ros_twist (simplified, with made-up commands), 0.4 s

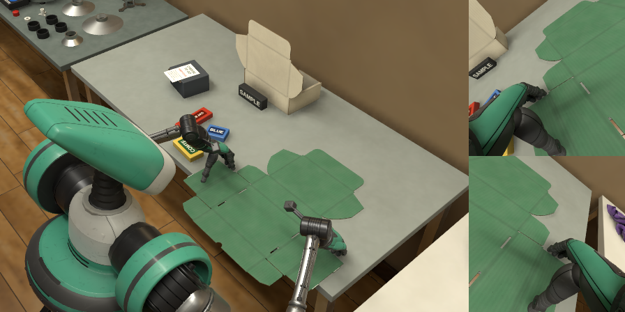R 538 -213 804, -15 9 -98, 99 0 -15, 96, tips 15 -12 123, 21 106 124, 4 105 125, -13 107 122, -28 104 102. L 538 219 804, -13 -11 -99, -99 0 14, 96, tips 15 12 123, 21 -106 124, 4 -107 125, -13 -107 122, -28 -104 102. Base. Camera -272 -783 2066, 48 55 -68, 76 -65 1

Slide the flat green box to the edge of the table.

right_twist: {linear: {x: 0.001, y: 0.000, z: 0.084}, angular: {x: 0.00, y: 0.00, z: 0.00}}
right_gripper: {position: 0.096}
right_thumb: {thumb_x: 0.000, thumb_y: 0.000, thumb_z: 0.000}
right_index: {index_x: 0.000, index_y: 0.000, index_z: 0.000}
right_middle: {middle_x: 0.000, middle_y: 0.003, middle_z: 0.000}
right_ring: {ring_x: 0.000, ring_y: 0.000, ring_z: 0.000}
right_little: {little_x: 0.000, little_y: 0.000, little_z: 0.000}
left_twist: {linear: {x: 0.001, y: 0.000, z: 0.085}, angular: {x: 0.00, y: 0.00, z: 0.00}}
left_gripper: {position: 0.096}
left_thumb: {thumb_x: 0.000, thumb_y: 0.000, thumb_z: 0.000}
left_index: {index_x: 0.000, index_y: 0.000, index_z: 0.000}
left_middle: {middle_x: 0.000, middle_y: 0.000, middle_z: 0.000}
left_ring: {ring_x: 0.000, ring_y: 0.000, ring_z: 0.000}
left_little: {little_x: 0.000, little_y: 0.000, little_z: 0.000}
cmd_vel: {linear: {x: 0.000, y: 0.000}, angular: {z: 0.000}}
